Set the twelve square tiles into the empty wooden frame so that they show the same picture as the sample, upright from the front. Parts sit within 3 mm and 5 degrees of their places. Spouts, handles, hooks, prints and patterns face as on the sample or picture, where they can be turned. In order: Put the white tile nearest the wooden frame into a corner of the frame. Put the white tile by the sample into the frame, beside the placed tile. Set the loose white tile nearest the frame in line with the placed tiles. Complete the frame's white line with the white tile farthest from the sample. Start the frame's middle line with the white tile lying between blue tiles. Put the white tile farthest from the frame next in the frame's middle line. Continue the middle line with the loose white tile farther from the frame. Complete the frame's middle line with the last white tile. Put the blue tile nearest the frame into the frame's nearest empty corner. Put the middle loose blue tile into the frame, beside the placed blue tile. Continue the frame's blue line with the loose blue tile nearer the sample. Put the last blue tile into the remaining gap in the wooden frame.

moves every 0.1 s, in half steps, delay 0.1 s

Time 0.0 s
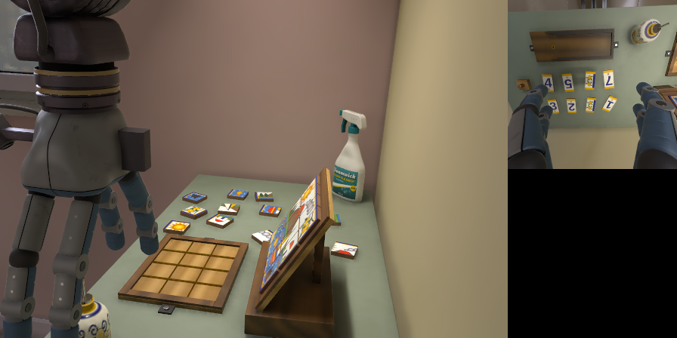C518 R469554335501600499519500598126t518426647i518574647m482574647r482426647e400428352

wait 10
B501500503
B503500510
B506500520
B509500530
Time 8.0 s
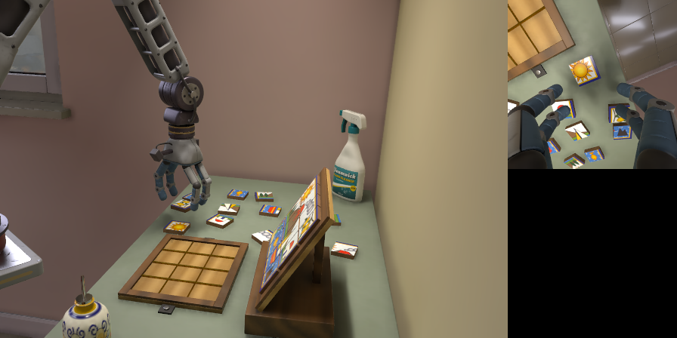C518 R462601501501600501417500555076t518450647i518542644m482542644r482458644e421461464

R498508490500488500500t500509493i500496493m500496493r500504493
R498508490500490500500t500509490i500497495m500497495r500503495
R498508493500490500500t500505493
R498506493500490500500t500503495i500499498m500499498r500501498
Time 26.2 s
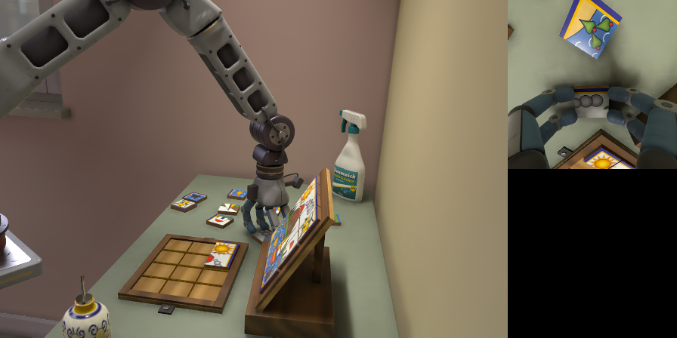C518 R513616482501600500555499417043t518469631i518528631m482528631r482470630e453484457

R474462498500508500500t500503499i500494498m500494498
R450460494500516500500t500504498i500493497m500493497r500507497
R428466490500522500500i500492497m500492497r500508497
R407476479501530501500t500505498i500491496m500491496r500509496
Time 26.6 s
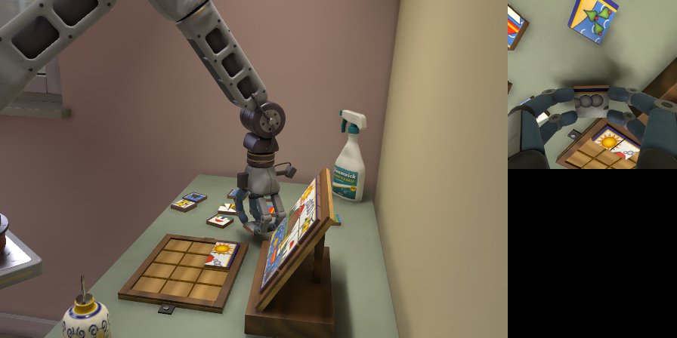C518 R506609481502600500548499413043t518469631i518528631m482528631r482470630e448478456

R401484468501534501500t500506498i500490496m500490496r500510496
R405492449500536500500i500489496r500511496
R416498432499536501500
R439500413499536501500
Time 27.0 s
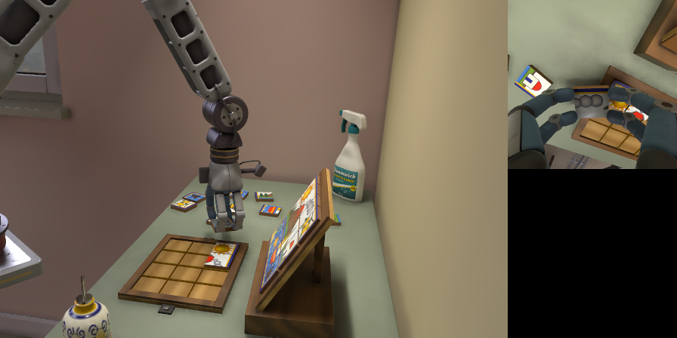C518 R487606474502600501527500404042t518469631i518528630m482528631r482470630e437467452

R464500401499536501500
R492502391500536500500
R511506392500534500500
R524510402499532501500
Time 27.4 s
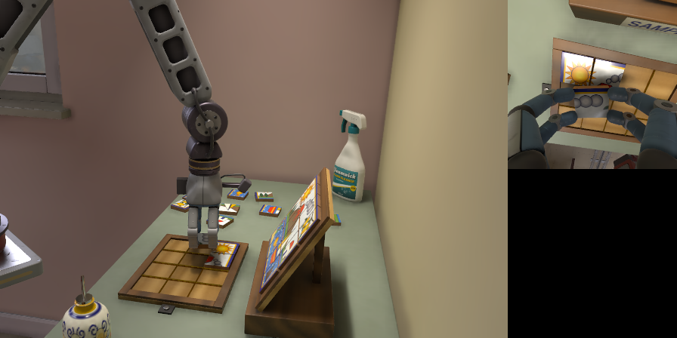C518 R481606453502600501502501400042t518469631i518528630m482528631r482470630e434462442

R529512417499528501500
R525514441500520500500
R517512464500512500500
R509508484
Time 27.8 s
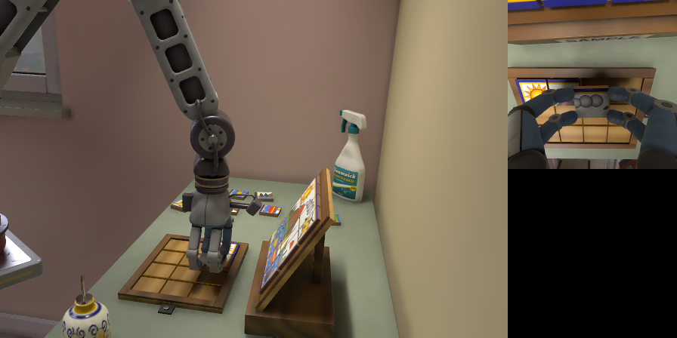C518 R486609438501600501484501401042t518469631i518528630m482528631r482470630e439464432

hold
R500500500499500499500
hold
hold
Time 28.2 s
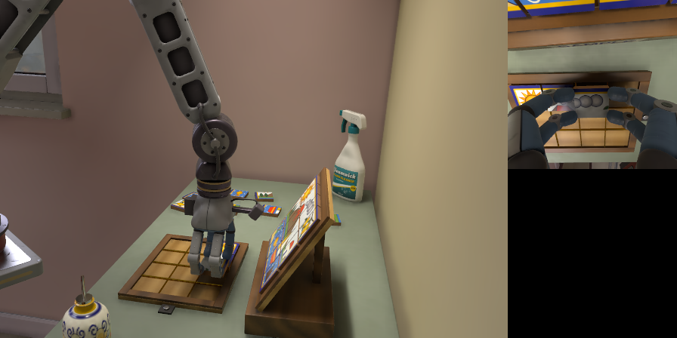C518 R486610437501600500483500401042t518469631i518528630m482528631r482470630e440465431

hold
R499506501
R499512501499500501500
R499518501
R500516500
